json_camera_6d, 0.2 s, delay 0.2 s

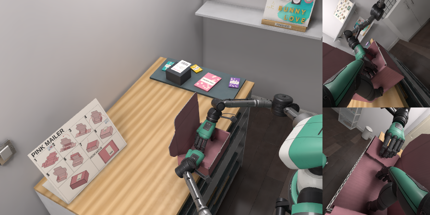R 233 190 1659, 6 72 69, -63 56 -53, 78, tips 15 0 124, 21 94 125, 4 94 126, -13 94 121, -27 93 108. L 168 271 1537, 3 48 88, -52 75 -39, 43, tips 15 -19 124, 21 -78 125, 4 -77 125, -12 -75 122, -27 -76 109. Base. Camera 2173, -8 -72 -69
{"right": {"position": [0.233, 0.190, 1.659], "rotation": [0.772, 0.408, -0.486, -0.633, 0.563, -0.532], "gripper": 0.078, "thumb": [0.015, 0.000, 0.124], "index": [0.021, 0.094, 0.125], "middle": [0.004, 0.094, 0.126], "ring": [-0.013, 0.094, 0.121], "little": [-0.027, 0.093, 0.108]}, "left": {"position": [0.168, 0.271, 1.537], "rotation": [0.851, 0.449, -0.272, -0.524, 0.755, -0.395], "gripper": 0.043, "thumb": [0.015, -0.019, 0.124], "index": [0.021, -0.078, 0.125], "middle": [0.004, -0.077, 0.125], "ring": [-0.012, -0.075, 0.122], "little": [-0.027, -0.076, 0.109]}, "base": [0.000, 0.000, 0.000]}

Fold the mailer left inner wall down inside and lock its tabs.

{"right": {"position": [0.236, 0.204, 1.675], "rotation": [0.772, 0.392, -0.501, -0.629, 0.582, -0.515], "gripper": 0.075, "thumb": [0.015, 0.006, 0.125], "index": [0.021, 0.093, 0.125], "middle": [0.003, 0.097, 0.128], "ring": [-0.013, 0.093, 0.121], "little": [-0.027, 0.095, 0.107]}, "left": {"position": [0.163, 0.279, 1.545], "rotation": [0.833, 0.522, -0.181, -0.532, 0.668, -0.520], "gripper": 0.033, "thumb": [0.015, -0.025, 0.124], "index": [0.021, -0.073, 0.125], "middle": [0.004, -0.072, 0.125], "ring": [-0.012, -0.070, 0.122], "little": [-0.027, -0.072, 0.109]}, "base": [0.000, 0.000, 0.000]}
